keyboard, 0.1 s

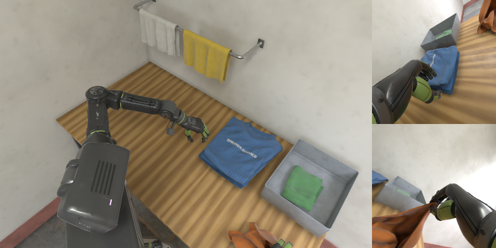R 313 912 230, 55 71 44, 56 -70 44, 0, tips 16 44 122, 21 60 125, 4 59 125, -12 54 121, -28 56 109. L 52 949 705, 14 99 -2, -99 14 7, 39, tips 15 -20 124, 21 -74 125, 4 -74 125, -12 -74 122, -28 -76 109. Base. Camera 1924, 0 76 65, 100 0 0

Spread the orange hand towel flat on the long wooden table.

R> a1 r8 w2 x1
